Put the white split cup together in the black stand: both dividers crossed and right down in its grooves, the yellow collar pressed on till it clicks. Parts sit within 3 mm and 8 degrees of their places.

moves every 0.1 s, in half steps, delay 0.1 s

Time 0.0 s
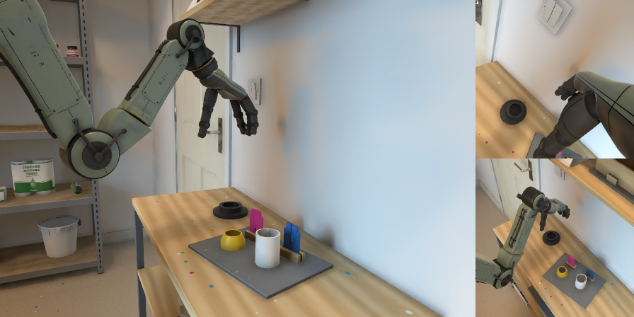C511 R490526488500600500582500558115t519487648i527625649m505626650r484626645e422531430

hold
R505504487500506500500t500503501i500496501m500496500r500496500
R515512466500514500500t500504501i500495501m500493500r500495500
R527522441500522500500t500505501i500495500m500495500r500495500
R533530424500528500500t500505500i500496500m500495500r500495500
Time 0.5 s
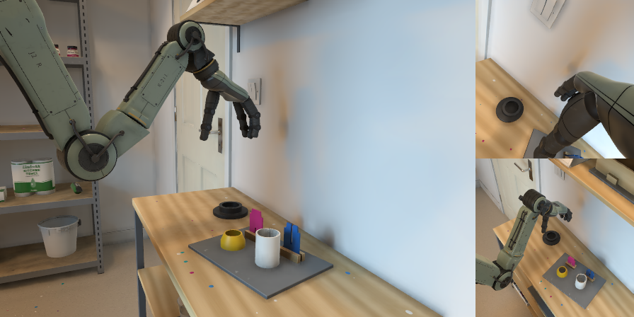C511 R493528480500600500587500549109t520492649i527619650m505620650r484621645e421532426

R536534415500532500500t500502500i500499500m500499500r500495500
R539536412500536500500t500509501i500496501m500497500
R539538414498536498500t500501500i500498500r500499500
R539540414498534498500t500505501i500497500
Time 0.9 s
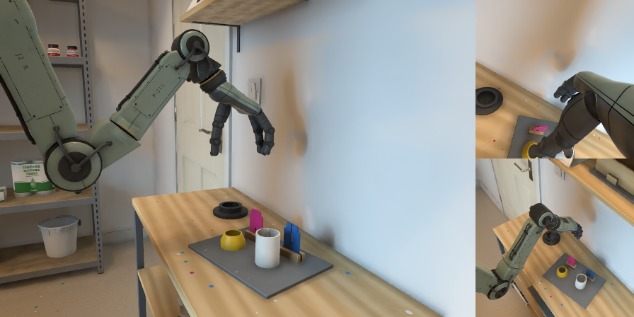C511 R503537459500600500598500522099t520498649i527615650m505617650r484617645e416535419

R537542415500534498500t500512501i500494501m500496500
R537546415500536500500t499500500i500501500m500499500
R538550417498536500500t500495499
R537552421498536498500
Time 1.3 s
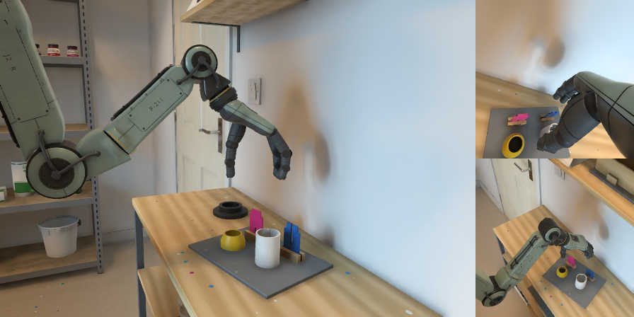C511 R510546442499600501600501498096t519500650i527615651m505615650r484617645e413536413

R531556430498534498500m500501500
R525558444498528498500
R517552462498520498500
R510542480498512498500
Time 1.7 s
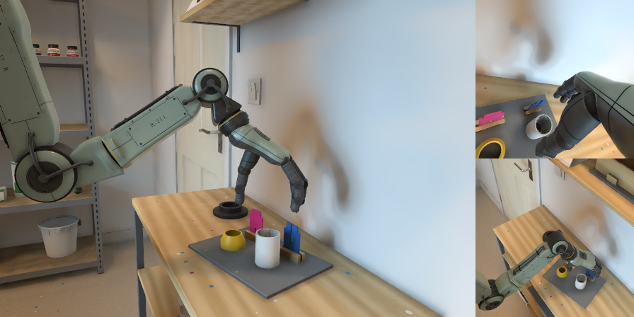C511 R516559429499600500597501476100t519497649i527616650m505616650r484617645e410537411

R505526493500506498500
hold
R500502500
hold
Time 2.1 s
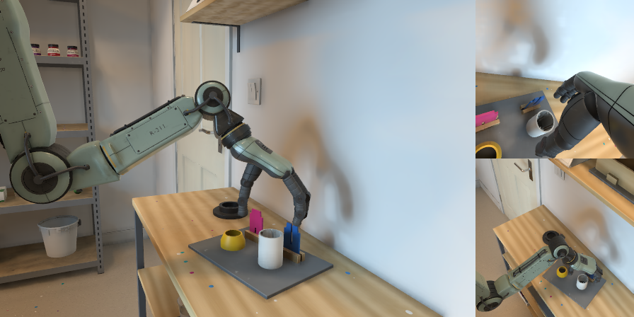C511 R516562429500600500597500475100t519497649i527616650m505616650r484617645e409537410

hold
R502498500
R509490494
R522482487
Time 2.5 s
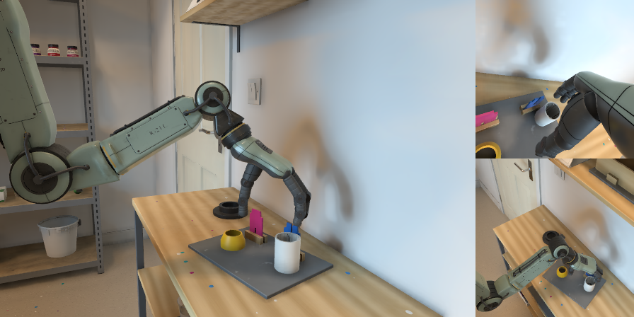C511 R517561428500600500597500475100t519497649i527616650m505616650r484617645e410537410

R533486481
R540498477
R531510483
R518514490
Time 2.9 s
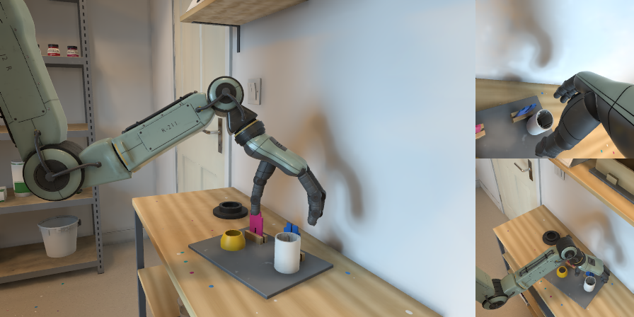C511 R525561424500600500597501475100t519497649i527616650m505616650r484617645e416536410

hold
R500502500
R500500500
hold
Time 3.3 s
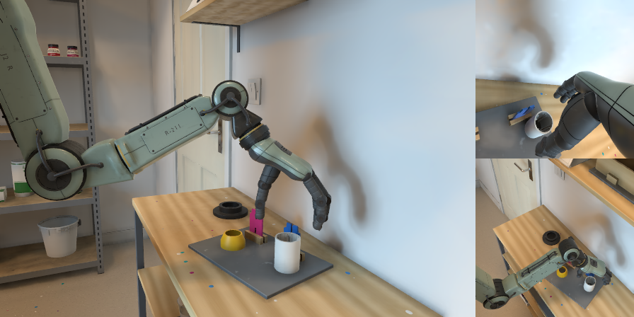C511 R525561423500600500597500475100t519497649i527616650m505616650r484617645e417536410

R500504500t500501500m500498500r500498500
R500520500t500504500i500496500m500495500r500495500
R500540500t500507500i500493500m500492500r500492500
R500552500t500510500i500490500m500490500r500490500
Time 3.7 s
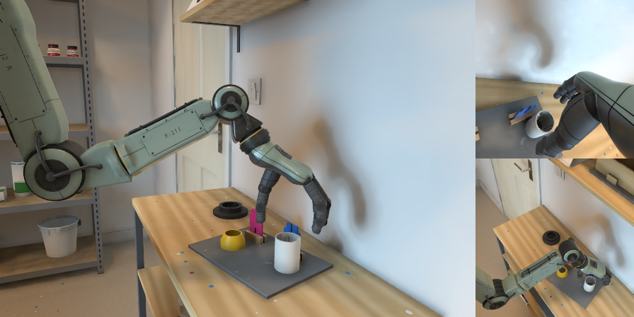C511 R526566423500600500597500475091t520501649i527612650m505611650r484612645e415536410

R500554500t500510500i500490500m500489500r500489500
R500544500t500510500i500490500m500489500r500489500
R500532500t500510500i500490500m500489500r500489500
R500518500t500509500i500490500m500489500r500490500
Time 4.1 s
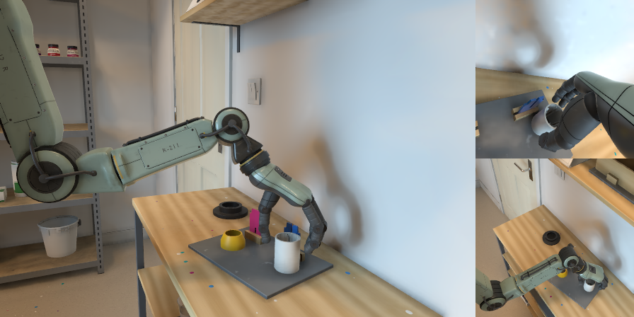C511 R526576423500600500597500475065t520514649i527598650m505597650r484597645e413536410

Rt500509500i500489500m500489500r500490500
Rt500509500i500494500m500495500r500495500
Rt500503500i500494500m500496500r500495500
Rt500501499i500497499m500499499r500495500
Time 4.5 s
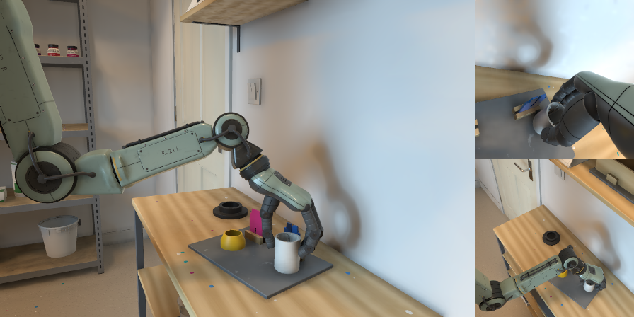C511 R526577423500600500597500475048t520521649i527589651m505588650r484588645e413537409

Rt500508498i500493498m500496499r500495500
Rt501517497i500491498m500495499
R498498500t501518497i500491499m500495499
R498490500t501519496i500489498m500493498r500498500
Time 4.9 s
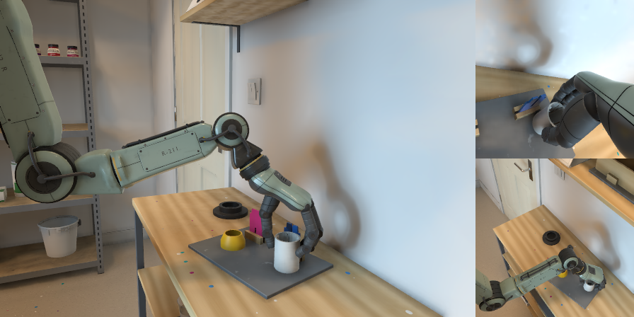C511 R526577423500600500597500475046t520522648i527588650m505587650r484583645e412537409

R500480500t501519497i500487498m500492498r500497500
R502468500
R500462500
R500472500
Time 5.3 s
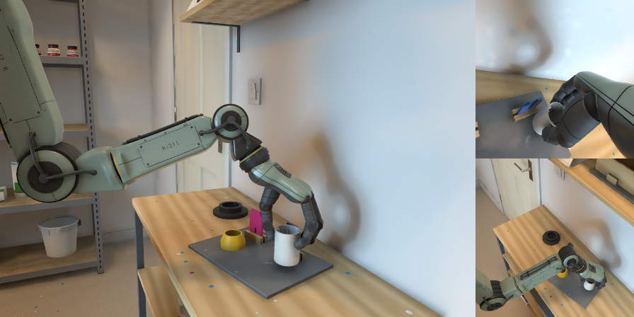C511 R525570423500600500597500475045t519522649i528587650m505587650r484581645e414536410

Rt502517497i499490498
Rt502515497i499491498m500494498
Rt502514498m500494499
R500496500t501513498i500492499
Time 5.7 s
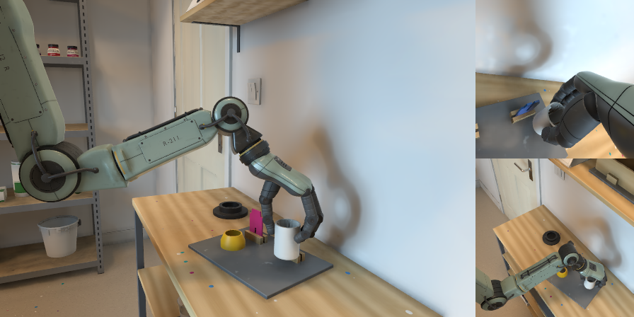C511 R526569423500600500597500475046t520522649i527587650m505586650r484580645e414536410

R498476500500496500500t501514498
R497452505500492500500
R493432518498488500500t500513498
R489424537498484500500t500512498m501495498
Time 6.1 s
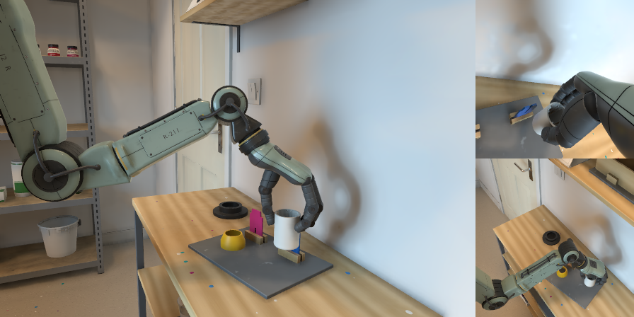C511 R525560425500600500598499480046t520522649i527587650m505586650r484580645e416536410

R480442561500482502500i499492498
R472468581500482502500t500511499i499493499
R466486593500482500500m500495499
R465496595500482500500t501514498i500492499
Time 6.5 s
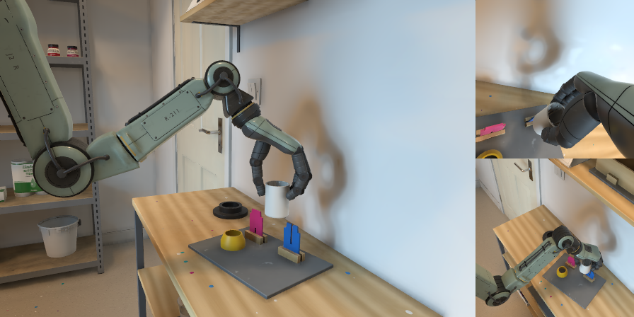C511 R518551444501600499600499495046t520521649i527587650m505586650r484580645e417535414

R467500595500482502500i500492498
R467500595500482502500t501513498i500493498
R467500595502482502500t501512498
R466502593502482500500
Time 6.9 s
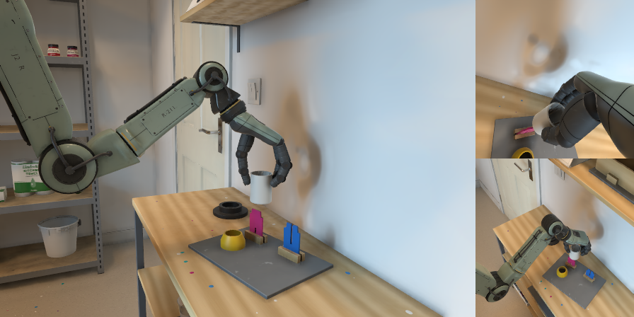C511 R512551463500600499600500507046t520521649i527587650m505586650r484580645e416535419

R467500595500480500500t501514498i500492499
R467500595500482502500t501515498
R468500594502482502500i500491498m500494498
R467504595502482500500
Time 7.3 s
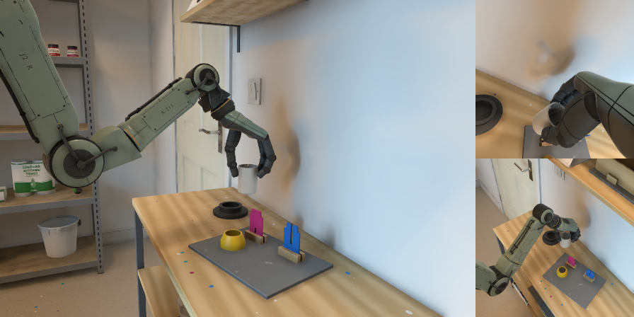C511 R504551484500600499598500521046t520522649i527587650m505586650r484580645e416534426

R466508593502482500500t501514498
R468516590502482500500
R471532586500482502500
R473546577502482502500
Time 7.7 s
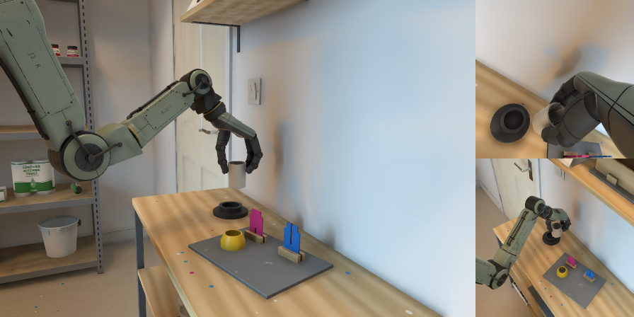C511 R497555504500600498594500535046t520521649i528586650m505586650r484580645e416532433

R481558555502484500500
R488560533502486500500
R493550514502492500500
R496538503502496500500
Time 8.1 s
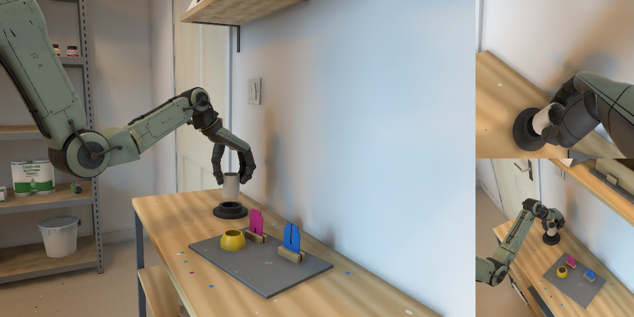C511 R494567513500600498590500544046t520521649i528586650m505586650r484580645e415532433

R500520500
R502506500
hold
hold
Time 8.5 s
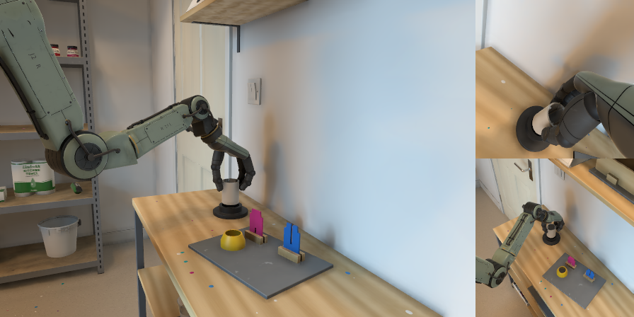C511 R494570513500600499590500544046t520521649i528586650m505586650r484580645e414532432

R500502500
R500506500498498498500
R500510500
R500512500498500500500
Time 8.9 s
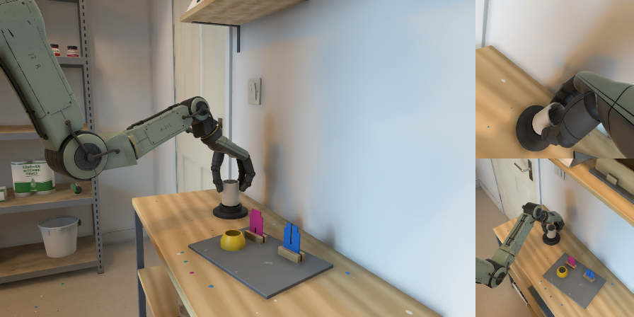C511 R494571513501600498589500545046t520521649i528586650m505586650r484580645e414532432

R500516498
R502518500
R502516500
R500512500
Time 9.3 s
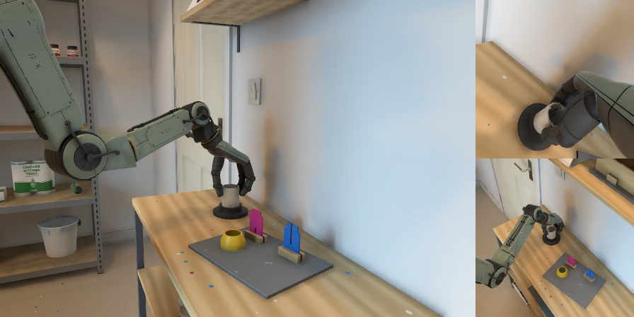C511 R494575513500600497589501545046t520521649i528586650m505586650r484580645e414532432

hold
hold
Rt501516498i499492499
hold
Rt501512498i499494499m501496499
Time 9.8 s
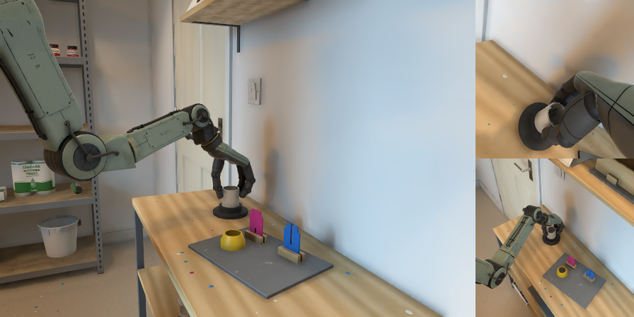C511 R494576513501600498589501545046t520521649i527587650m505586650r484580645e414533432

Rt500504500i500498500m500498500
R500498500t500499500i501500500m499500500
Ri501500500m500501500r500501500
Rt500499500i500501500r500502500
Rm500501500r500502500
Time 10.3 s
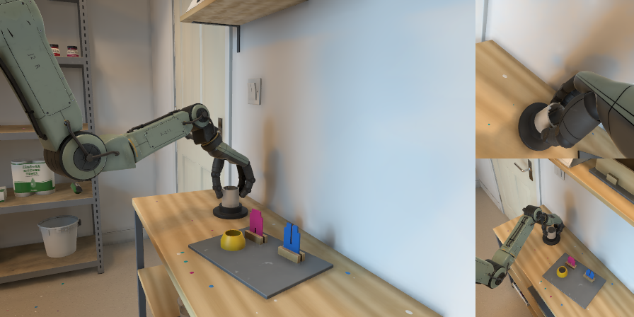C511 R494576513501600497589501545050t520519649i527588650m505588650r484582645e414533432

R500498500t500497500i500503500m500503500r500504500
R500490500t500494500i500507500m500508500r500509500
R500478500t500492500i500510500m500511500r500513500
R500464500t500492500i500511500m500511500r500515500
R502456498t500492500i500511500m500510500r500515500
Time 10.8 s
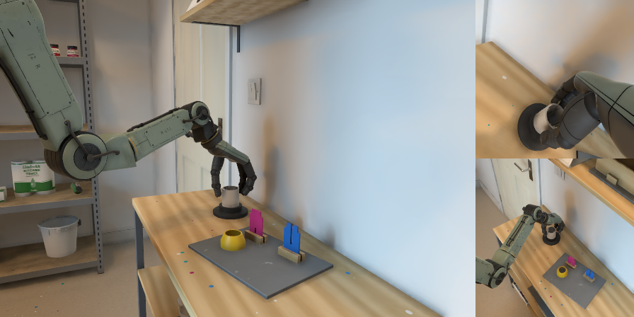C511 R494572513501600498589501545066t519512649i527597650m505597650r484593645e414532433

R509454482t500495500
R514460469
R512478477r500502500
R504494491
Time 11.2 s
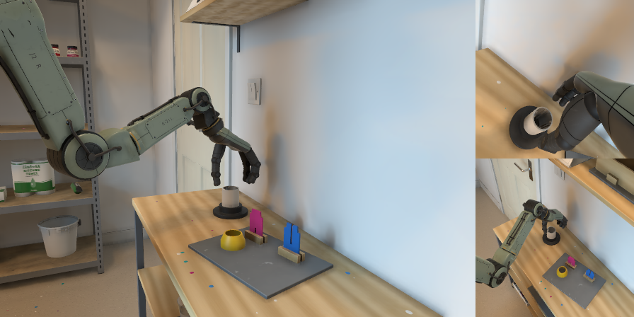C511 R496563509501600498589500545080t519506649i527606650m505605650r484606646e416532432

R500500500
hold
hold
hold
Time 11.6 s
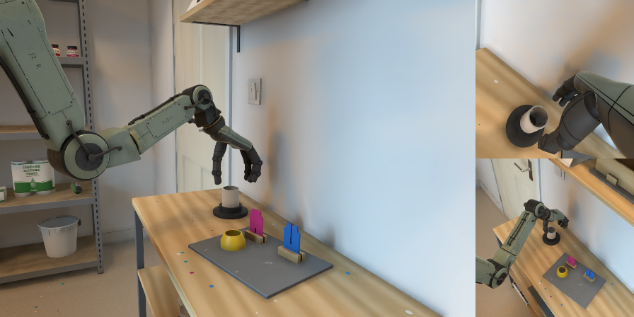C511 R496563509501600498589501545080t519506649i527606650m505605650r484606646e416532432

Ri499501500m500500499
Rt500496500i498506500m500486496r500492499
Rt500489500i495513500m501463479r500467488
Rt500484499i494516499m502455458r502446461
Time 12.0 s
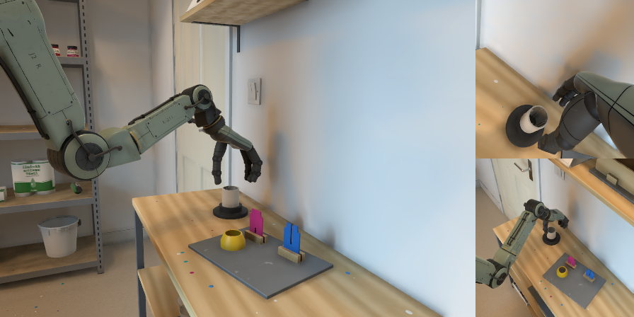C511 R496563508501600497589501545080t519504649i526610650m505595647r484600645e416532432

Rt500486498i495511498m503465452r503455444
Ri497505498m502485468r503479455
hold
Rm500499493r500499492
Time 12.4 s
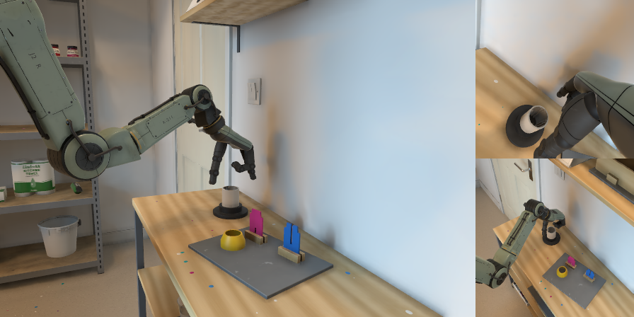C511 R496563508501600498589501545081t519488647i520624648m508552596r487548587e416532432

Ri500501500m500500495r500501494
hold
hold
hold
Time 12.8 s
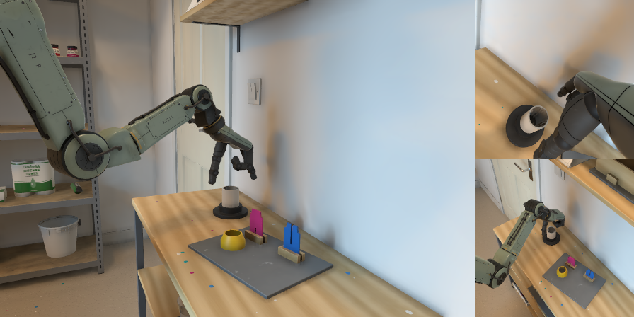C511 R496563508501600497589501545082t519487647i520625648m508552590r487549580e416532432

hold
R501498496t500502501i500496501
R512496477t500509502i500491502
R521494453502498500500t500512501i500489501
R532494428504496499500t500513500i500489500
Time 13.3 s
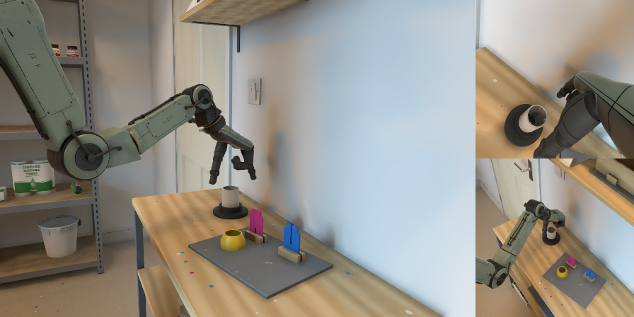C511 R498562505501600498589500545073t519493649i520618650m508552590r487549580e415533429

R541494410502496498500t500510500i500490500
R544496405502496498500t500509500i500490500
R543500403502496498500t500510500i500490500
R543500403502496498500t500511500i500490500
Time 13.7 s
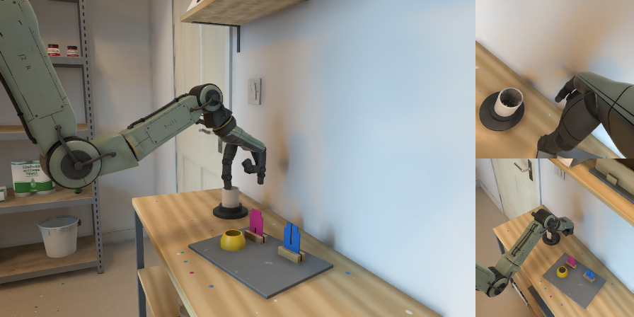C511 R508561483503600500587498549050t519509649i520602650m508552590r487549580e415535420

R543500403502496498500t500510500i500490500
R545500403502496498500t500510500i500489500
R545500403502496498500t500509500i500489500
R545502403502496498500t500509500i500489500
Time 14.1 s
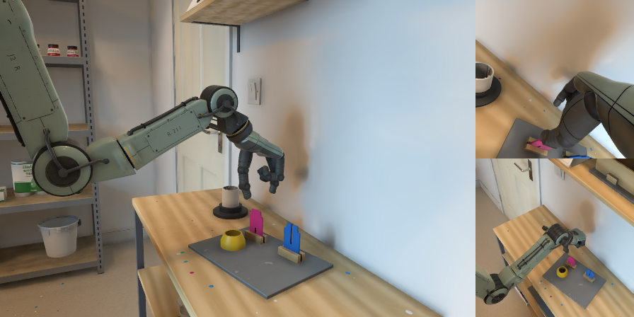C511 R518561461504600502585495552030t519521649i520589650m508552590r487549580e416535414

R544504405502496498500t500510500i500495500
R539504412500496498500t500503500i500496500
R533504424500496498500t500503500
R525510444i500497499m500500499
